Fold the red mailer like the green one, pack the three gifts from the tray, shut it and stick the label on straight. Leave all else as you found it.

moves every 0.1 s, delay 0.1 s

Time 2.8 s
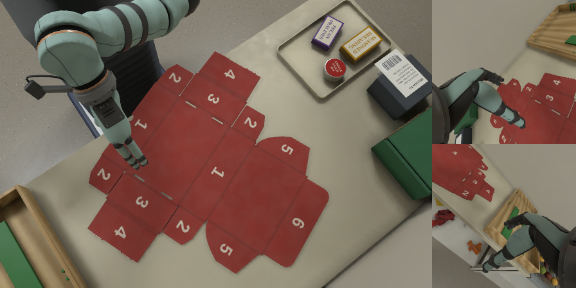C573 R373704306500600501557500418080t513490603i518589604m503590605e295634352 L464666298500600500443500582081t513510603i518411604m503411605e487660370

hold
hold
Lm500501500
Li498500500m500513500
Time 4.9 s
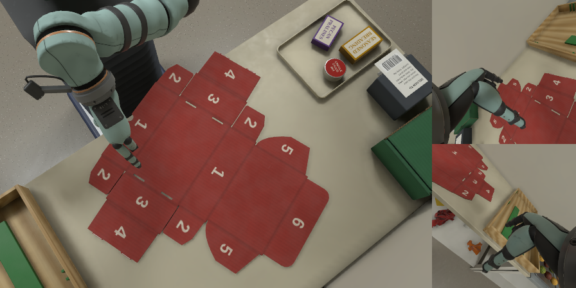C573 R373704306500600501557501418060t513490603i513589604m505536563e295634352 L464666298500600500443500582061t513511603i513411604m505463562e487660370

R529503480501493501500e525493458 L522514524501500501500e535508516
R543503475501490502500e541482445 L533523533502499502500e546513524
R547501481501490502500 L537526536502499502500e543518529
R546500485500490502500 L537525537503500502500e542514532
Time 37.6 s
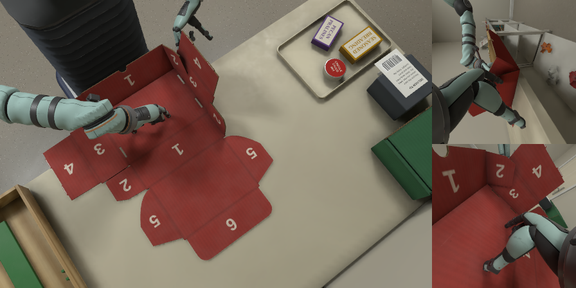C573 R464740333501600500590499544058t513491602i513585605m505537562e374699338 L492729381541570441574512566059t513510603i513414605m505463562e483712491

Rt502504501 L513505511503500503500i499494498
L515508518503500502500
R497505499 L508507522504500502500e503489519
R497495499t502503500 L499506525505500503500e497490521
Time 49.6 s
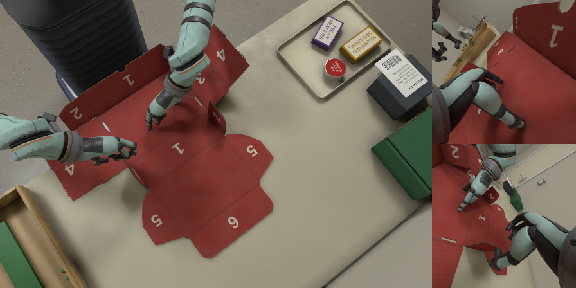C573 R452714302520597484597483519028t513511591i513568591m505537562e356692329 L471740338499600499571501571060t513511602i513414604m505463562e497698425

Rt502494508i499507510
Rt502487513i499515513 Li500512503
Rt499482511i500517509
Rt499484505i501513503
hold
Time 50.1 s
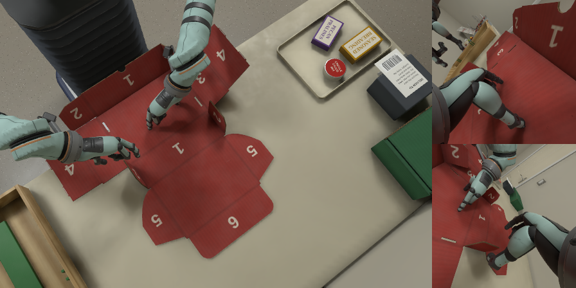C573 R452714302520597484597483519048t515499603i512583604m505537562e356692329 L471740338499600499571501571059t512511602i513414605m505463562e497698425

Rt499496499 Lt499495501i501512502
L501509501
hold
R490500504499498500500
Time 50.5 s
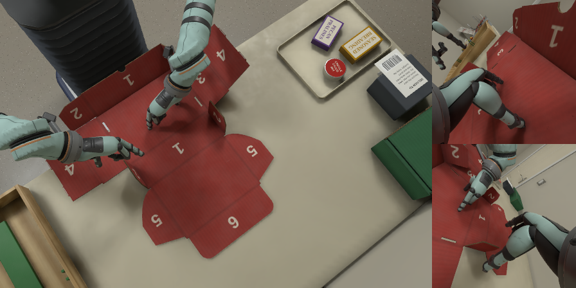C573 R451714302520597484597483519060t513490603i513589604m505537562e356692329 L471740338499600499571501571059t513511602i513415605m505463562e497698425

R470500511498495501500 L501509502
R457500517498493503500
R453500518498493503500
R452500518497493503500e455497509
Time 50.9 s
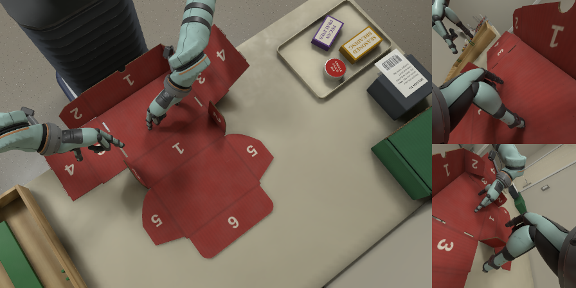C573 R438714308519597483595486527060t512490603i513589604m505537562e345692330 L471740338499600499571501571059t512510602i513415605m505463562e497698425

R452500518497493503500e456495512
R453501518498493504500e456492513 L501509502
R453501518498492504500
R454504517497493503500
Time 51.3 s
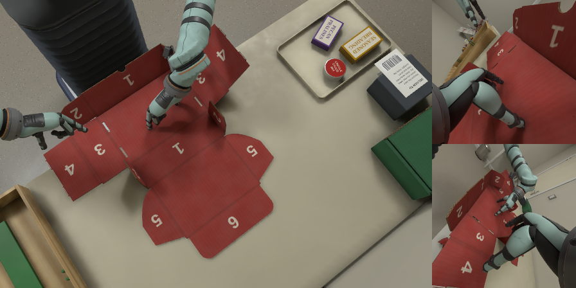C573 R417714316517597480592492537060t512490603i513589604m505537562e325690336 L471740338499600499571501571059t512510603i513415605m505463562e497698425

R456509516496494501500
R459517513494496498500
R464527509492498495500e467515548
R472533510491499494500e477523553 Lt500496501
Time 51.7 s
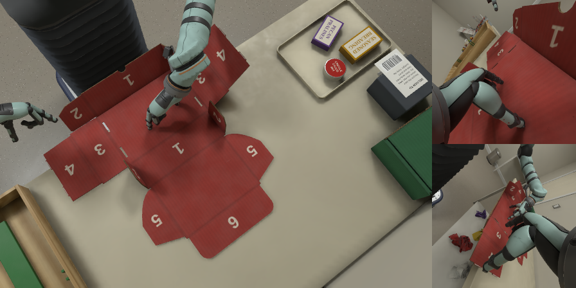C573 R398720322520594473589493545060t512490603i513589604m505537562e306687348 L471740338499600499571501571059t512510603i513415605m505463562e497698425

R481536514491500495500e486524552
R492533517492501495500e495523546
R503526519494500496500e502521537
R514517521495500497500e509520526
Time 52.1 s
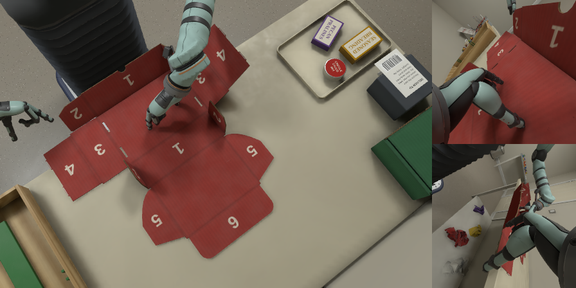C573 R391735328528588462589491545060t512490603i513589604m505537562e300698371 L471740338499600499571502571059t512510603i513416605m505463562e497698425

R523509522496500498500e514520518 Lt501495501
R523499510499500499500e515514501
R515488490502500501500e511502479 Lt501496500
R511483479504500503500e510495466
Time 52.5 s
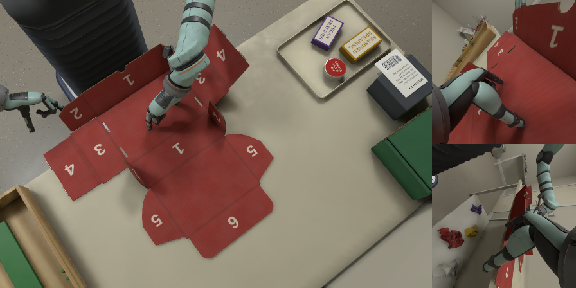C573 R400737334530586458588491546060t512490603i513589604m505537562e305706378 L471740338499600499571501571058t512510603i513415605m505463562e497698424

R514482479504500503500
R519482483504500503500 Lt501496501
R523482488504500503500 Lt501496501
R527484494504500503500
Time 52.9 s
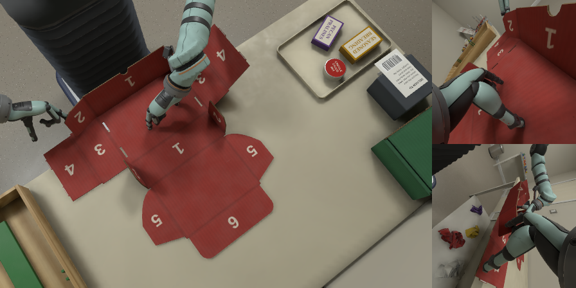C573 R406730326526589464589492546060t512490603i514588604m505537562e311703362 L471740338499600499571501571058t513510602i513416605m505463562e497698425

R529487500504500503500i499502499
R529490506504500503500e527503481
R527493512504500503500i499503499e526505487
R525497517504500502500i499504498
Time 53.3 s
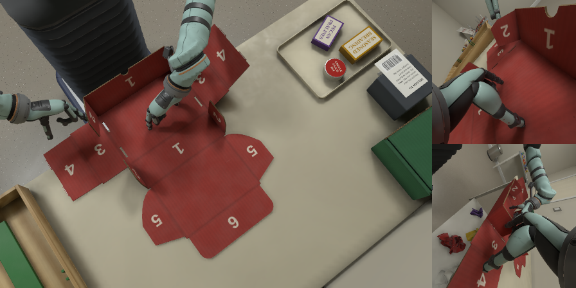C573 R418726326522593469589494545059t512490603i513586605m505537562e322703350 L471740337499600499571501571058t513510603i513416605m505463562e497698425

R522501521504500502500i499505498
R517504524504500503500i499505498
R511508525504500503500i500506498
R506510524504500502500
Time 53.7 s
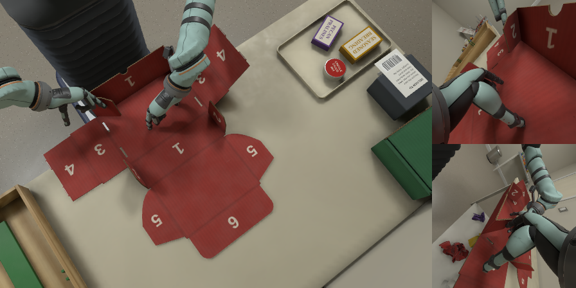C573 R427727336518595475589495545060t512490603i512588604m505537562e331705348 L471740337499600499571501571058t513510603i513416605m505463562e497698424

R501511523504500502500
R498509517503500502500i501502500
R499504508e500504506
Ri502500500e501503503
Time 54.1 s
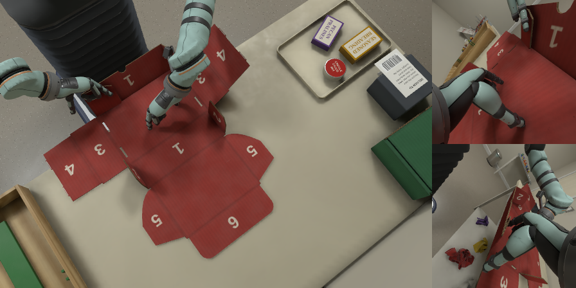C573 R427732344515597479590496544062t512490603i512591603m505537562e332708351 L471740337499600499571501571058t513510603i513416605m505463562e497698424

Ri502500500
hold
R500499500i501501500
R499500501 Lt501496500
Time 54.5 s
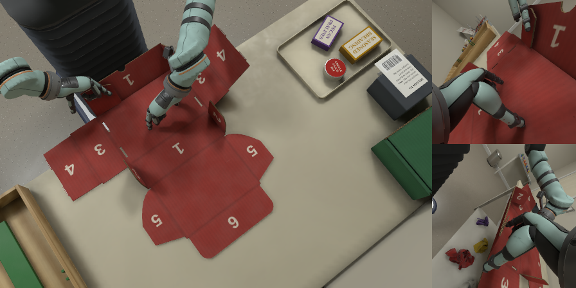C573 R427732344515597480590495544060t512490603i513589604m505537562e332709352 L471740337499600499571501571058t513510603i513416605m505463562e497698424

R500497496
R502489484498500499500
R501484473496500497500
R494485468495500496500i500499500
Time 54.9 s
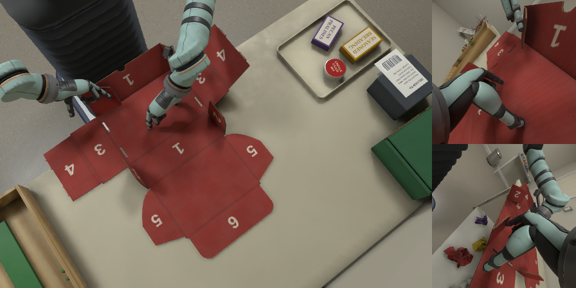C573 R427729340516596478590495544061t512490603i514591603m505537562e332708350 L471740338499600499571501571058t513510602i513415605m505463562e497698424

R485489469495500496500e484491498
R476495474494500496500i499499500e476494506
R469501481493500496500e469497516
R466510492492500494500
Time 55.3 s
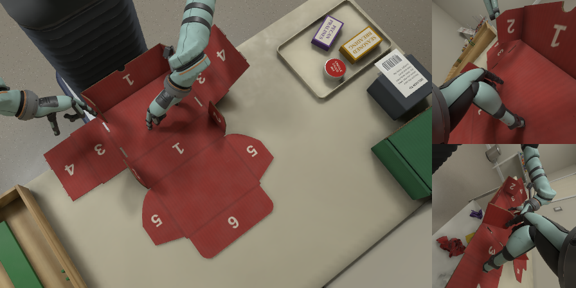C573 R419725327522593470589493545060t512490603i513589603m505537562e325703349 L471740338499600499571501571058t513510602i513415605m505463562e497698425

R466517501490500492500
R467520506489500492500
R471522506488500492500
R480525504486500491500e485508551
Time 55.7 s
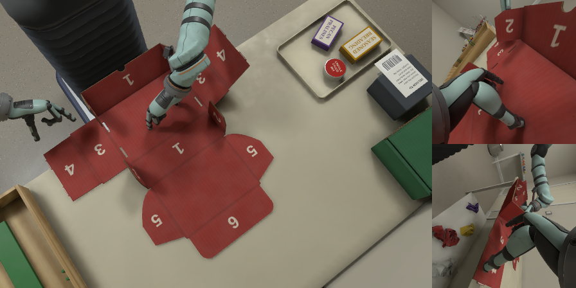C573 R404733327533584456588490546060t512490603i513589603m505537562e310705366 L471740338499600499571501571058t513510602i513415605m505463562e497698425

R490527502485500490500e496511546
R497527500485500489500e502510536
R501525498486500490500e506509526
R505521494488500492500
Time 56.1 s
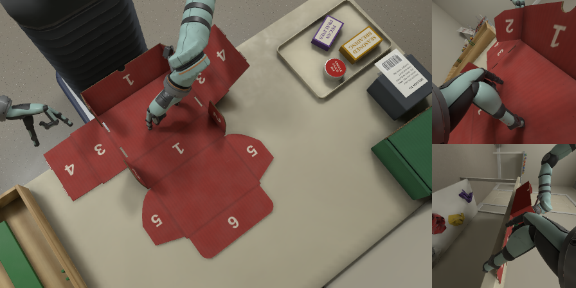C573 R400744327545566440586486549060t512490603i513589603m505537562e307709385 L471740338499600499571501571058t513510602i513415605m505463562e497698424

R508514490490500494500
R513506485493500496500
R514496483497500498500
R509485488500500500500 Lt502497501
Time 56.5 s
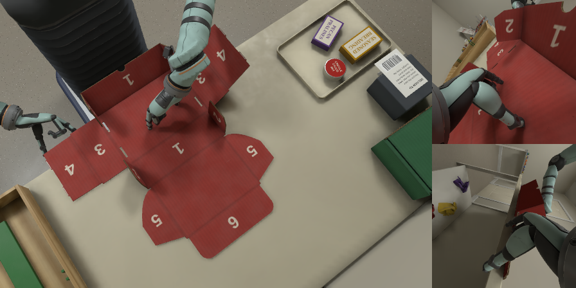C573 R405749322549554432585485550060t512490603i513589603m505537562e312713388 L471740338499600499571501571058t513510602i513415605m505463562e497698425

R504476495502500502500
R504471500504500504500
R507470504506500504500
R511472507506500504500e504501491
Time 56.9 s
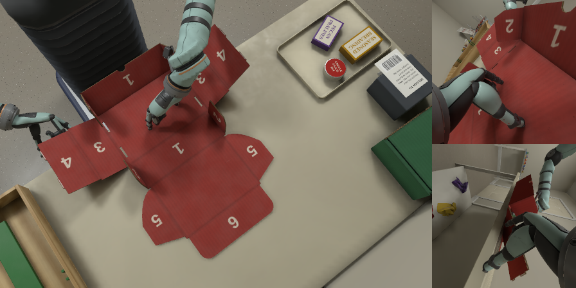C573 R407739320547559434586486550060t512490603i514589604m505537562e311711381 L471740338499600499571501571058t513510602i513416605m505463562e497698424

R515475510506500504500
R518479513506500504500
R521483514506500504500
R521488515506500504500
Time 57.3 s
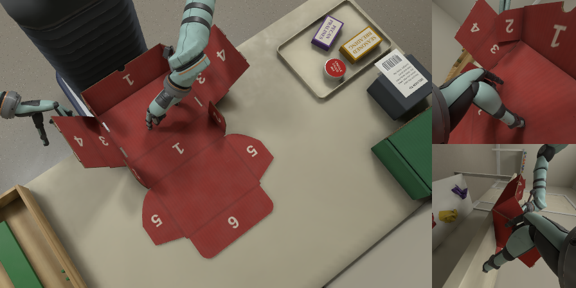C573 R413730325543567440586488549059t512490603i513587604m505537562e314712377 L471740337499600499571501571058t513510602i513416605m505463562e497698424

R517492512505500503500i498503498e517508496
R509495507e510505500
Ri499505498e503501500
R501499500500500500500i500504499
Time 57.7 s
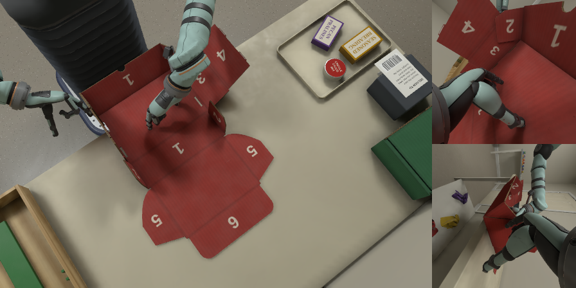C573 R419727329541572444587488548059t512490603i512586604m505537562e321715375 L471740337499600499571501571058t513510602i513416605m505463562e497698424

R501500500i500501500
Ri500499500
R499500499t500507501i500490503
R490504492501500501500t500513501i501486502
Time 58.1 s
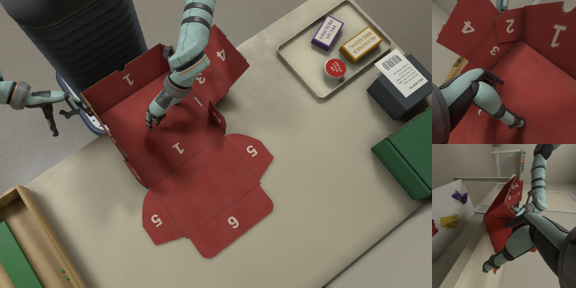C573 R419727329541572444587488548058t513490603i512585604m505537562e321715375 L471740337499600499571501571058t513510602i513416605m505463562e497698425

R481507486502500502500t500515501i501485501
R477508491503500502500t500512500i501491499
R477507499504500503500t500512500i500492499
R478504508505500504500t500513500i500490500
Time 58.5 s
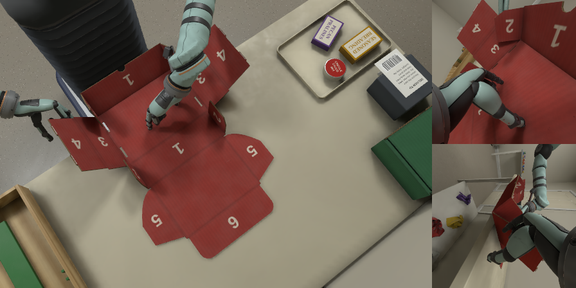C573 R410731325539575446587488547035t513506605i513569605m505537562e314711373 L471740337499600499571501571058t513510602i513416605m505463562e497698425

R483498513506500505500t500512500i500495500e485490503
R495484510509499508500t500509500i500495500e495489481
R507470506512499510500t500502500i500496500
R513463503514499511500i500498500 Lt502497500
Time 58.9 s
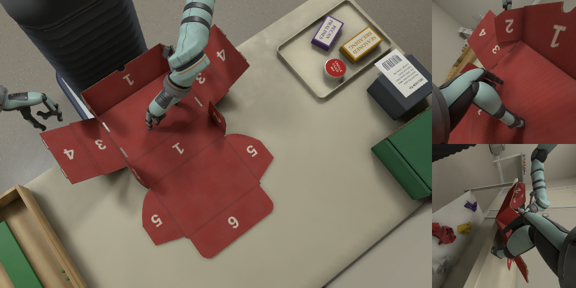C573 R405727330532584456588491547018t513518605i513562605m505537562e308706371 L471740338499600499571501571058t512510602i513416605m505463562e497698424

R515462501514498511500t501506499i501492499m500500499
R518465498512498510500t500502500i500499500m500499500
R522470493509498508500t500507499i500493499m500500499e530476454
R529481486504497504500t499499500i499502500m500500501e535490468
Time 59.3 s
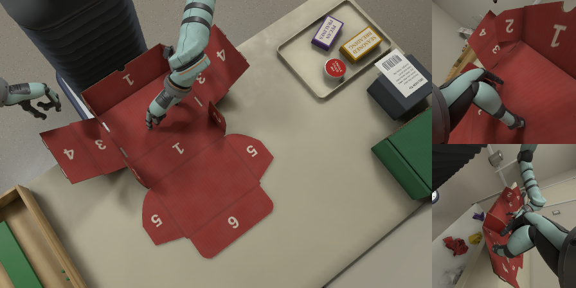C573 R411712330519595473588496548013t513521604i513557605m505536562e315693345 L471740337499600499571502571058t513510602i513416605m505463562e497698425

R536492479498497500500
R540498475495497498500 Lt502496501
R542501473494496497500
R543502472494496496500t500499500e543507492
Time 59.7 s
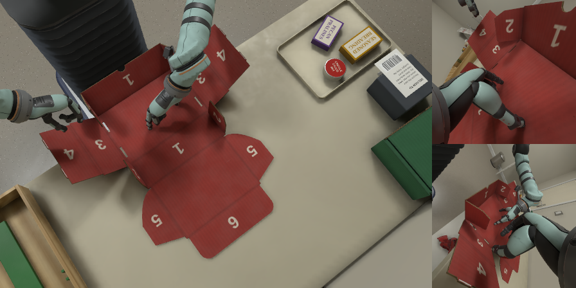C573 R427709320519594472586498552014t512520604i513558605m505537563e331691334 L471740337499600499571502571058t513510602i513416605m505463562e497698425

R544502472493496496500e544507495
R543502473493496497500e543503496
R541505473493497497500 Lt502497500
R534512476494498497500
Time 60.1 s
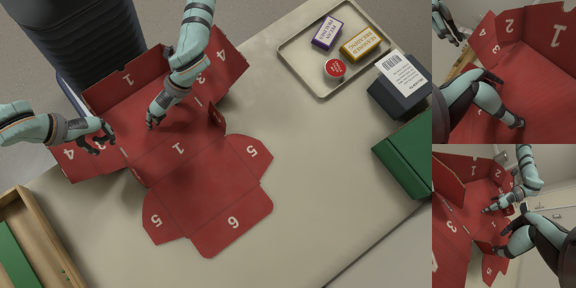C573 R445710307525591466582499557015t512520604i513559605m505537563e350693330 L471740337499600499571501570058t513510602i513416605m505463562e497698425

R525521480496498498500
R517528484 Lt502497501
R511530488 Lt503497501
R507528491 Lt503496501
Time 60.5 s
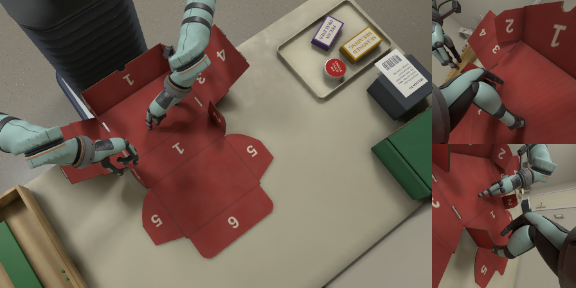C573 R456720298527589463581500559015t512520604i513559605m505537563e363693331 L471740337499600499571502570058t513510602i513416605m505463562e497698425

R504523494
R502512497
Li500511502
R500500501
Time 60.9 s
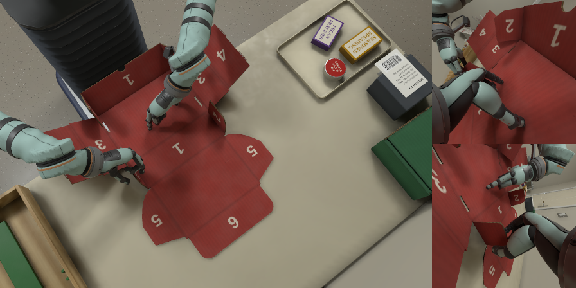C573 R457728296528588462581500559015t512520604i513559605m505537563e366696333 L471740337499600499571501570058t513510602i513415605m505463562e497698425

hold
hold
Rt500504500i500497500
Ri500496500
Rt500504500
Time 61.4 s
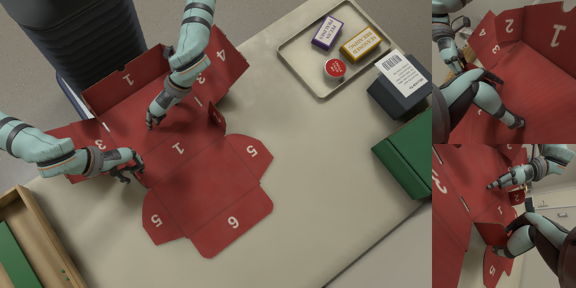C573 R457728296528588462581500559013t512521604i513557605m505537563e366696333 L471740338499600499571501570058t513510602i513415605m505463562e497698425

Rt500504500i500496500
Ri500496500 Li500511502
Rt500503500i500496500
Rt500504500i500496500
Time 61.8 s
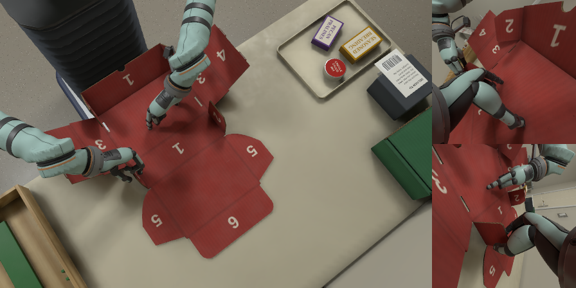C573 R457728296528588462581500559007t513525604i513553605m505537563e366696333 L471740338499600499571501570058t513510602i513415605m505463562e497698425

Ri500496500
Rt500504500i500496500 Lt504497500
Rt500504500i501495500
Rt500504500i501495500
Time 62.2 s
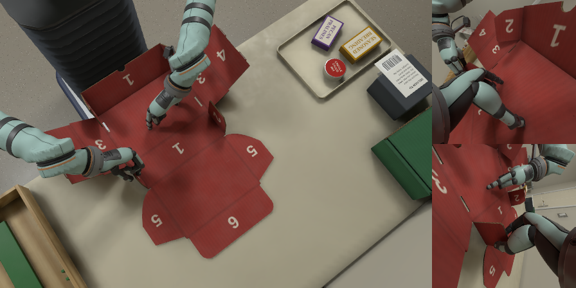C573 R457728296528588462581500559001t513529604i513548605m505537563e366696333 L471740338499600499571501570058t514509602i513415605m505463562e497698425

Rt500504500i501495500 Lt503497501
Rt500504500i500496499
Rt501506498i501493497m500500499
Rt502514494i503485493m500500497
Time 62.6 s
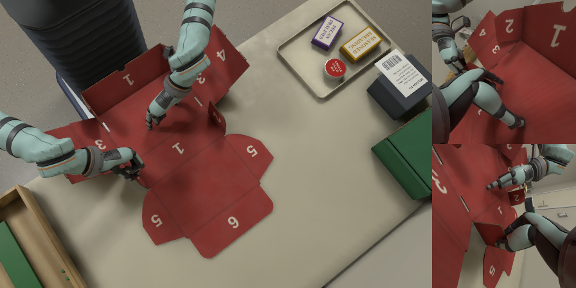C573 R457728296528588462581500559000t513532605i514545606m505537563e366696333 L471740337499600499571502570057t514509602i513416605m505463562e497698425

Rt503522489i505478488
R499497502t502522489m500500497
R496493508498501499500i504478488m500500497
R493491513497501498500
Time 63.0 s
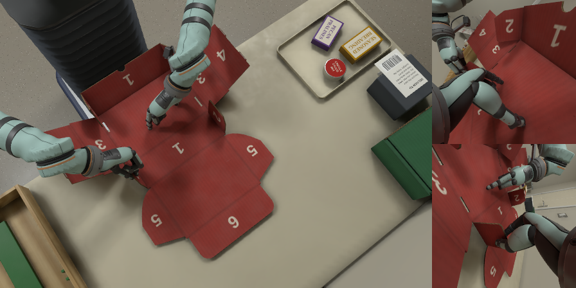C573 R457728297528588462581500559000t513534604i514544605m505537560e365696333 L471740337499600499571501570057t514509602i513416605m505463562e497698425

R491492516498500498500m500500497
R491494517498500498500i504478488
R491495518498500498500
R490498518497499498500t503521490m500500498e487510509 Li498511502
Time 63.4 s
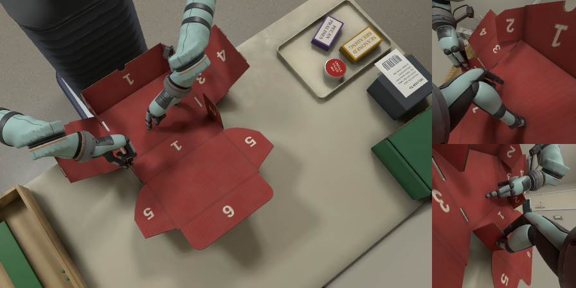C573 R453725303531585457581500558000t512534603i514544605m505537556e359699335 L471740337499600499571501570057t514509602i514416605m505463562e497698425

R490500518e487511511
R490502518498500499500e487510510
R490505517498500499500m500500498
R490508516498500499500
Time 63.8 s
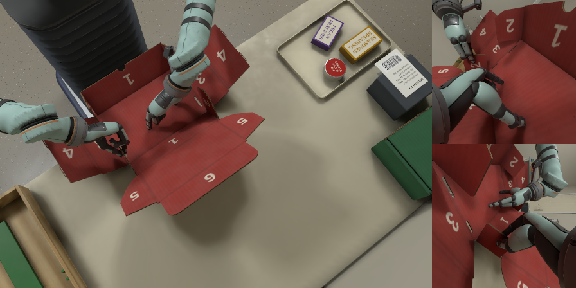C573 R449725310533582454581500558000t511534603i514544605m505537555e353703339 L471740338499600499571501570057t514509602i514416605m505463562e497698425

R490510514498500498500
R490513513498499498500
R492515512498499499500
R494515509498500500500
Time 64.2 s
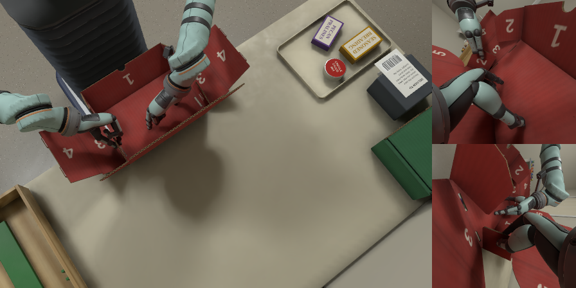C573 R445728316536579451581499559000t511535603i514544605m505537553e346708345 L471740338499600499571501570057t513509602i513416605m505463562e497698424

R497510504 Li498510501
Rt505520490m500501499
hold
hold
